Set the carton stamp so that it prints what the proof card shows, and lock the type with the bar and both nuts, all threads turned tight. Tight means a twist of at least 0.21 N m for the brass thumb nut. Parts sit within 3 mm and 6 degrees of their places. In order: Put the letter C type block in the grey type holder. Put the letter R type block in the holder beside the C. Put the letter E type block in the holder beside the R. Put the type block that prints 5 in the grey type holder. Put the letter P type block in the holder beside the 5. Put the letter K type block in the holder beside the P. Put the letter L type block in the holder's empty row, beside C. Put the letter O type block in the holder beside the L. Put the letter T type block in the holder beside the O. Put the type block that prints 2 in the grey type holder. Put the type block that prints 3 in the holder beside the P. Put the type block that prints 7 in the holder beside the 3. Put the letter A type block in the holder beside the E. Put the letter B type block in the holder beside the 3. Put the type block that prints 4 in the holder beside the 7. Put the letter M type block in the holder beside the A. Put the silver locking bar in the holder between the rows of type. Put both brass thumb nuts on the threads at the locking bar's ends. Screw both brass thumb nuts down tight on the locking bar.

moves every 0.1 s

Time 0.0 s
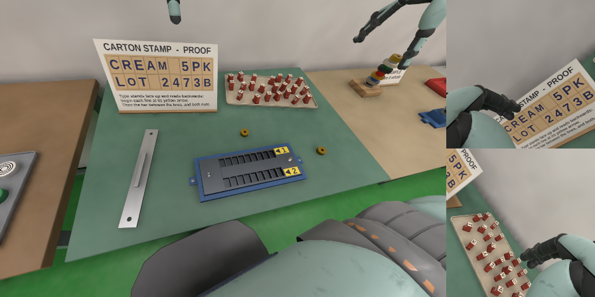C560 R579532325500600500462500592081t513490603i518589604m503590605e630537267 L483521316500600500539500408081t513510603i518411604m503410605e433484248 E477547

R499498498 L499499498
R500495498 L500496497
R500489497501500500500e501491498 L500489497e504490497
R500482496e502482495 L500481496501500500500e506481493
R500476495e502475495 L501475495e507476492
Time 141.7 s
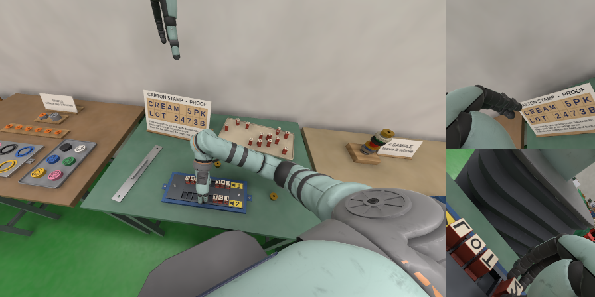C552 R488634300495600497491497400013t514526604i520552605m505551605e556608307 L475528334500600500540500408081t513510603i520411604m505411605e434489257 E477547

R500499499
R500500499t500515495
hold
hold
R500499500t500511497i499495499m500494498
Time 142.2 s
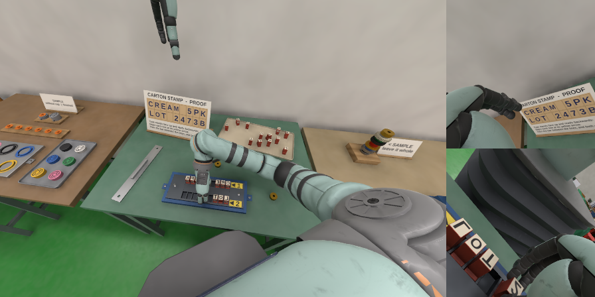C552 R488635300495600497491497400013t514526604i520552605m505551605e556608307 L475528334500600500540500408081t513510603i520411604m505411605e434489257 E477547

Rt500504499i500498500m500498499
Rt500499500i500501500m500501500
Rt500499500
Rt500498500i500502500m500501500
Rt500497500i500502500m500502500
Rt500496500i500503500m500503500
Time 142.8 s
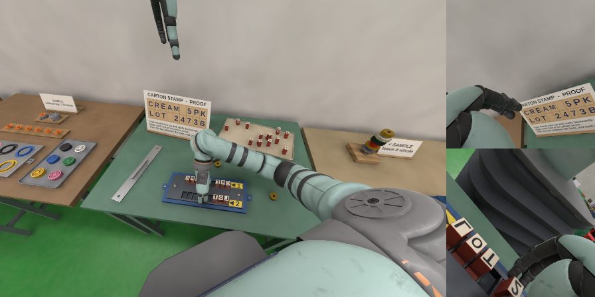C552 R488635300495600497491497400018t513524604i520555605m505554605e556608307 L475528334500600500540500408081t513510603i520411604m505411605e434489257 E477547

hold
Rt500499500i500501500
Rt500499500m500502500
R500497498i500501500m500502500
R500486499
R502475502500503500500t499499500m500501500
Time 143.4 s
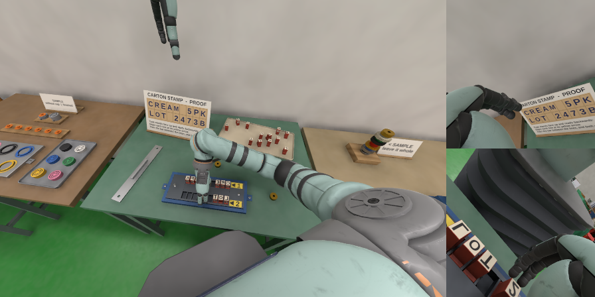C552 R488632300495600497491497400025t513521604i520558605m505558605e556606308 L475528334500600500540500408081t513510603i520411604m505411605e434489257 E477547

R513472514501516500500
R525474526500530500500e537494500
R533482534500538499500e545500490
R536489536500543499500e545503483
R535493535500544499500e542505479
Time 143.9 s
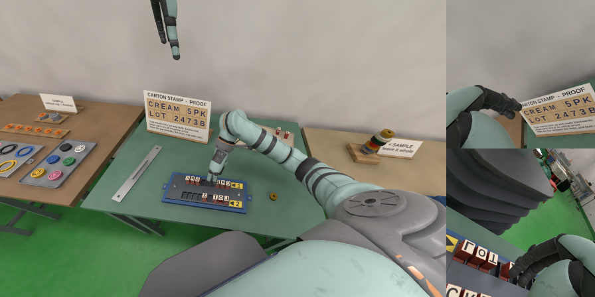C552 R501621315495600500440497420026t513520604i520558605m505559605e575604307 L475528334500600500540500408081t513510603i520411604m505411605e433489257 E477547

R532494534500544499500e535505478
R529495532500544499500e529504477
R528496530500544498500e525504477
R528496530500544498500e520504479
R528496530500544499500e516504481
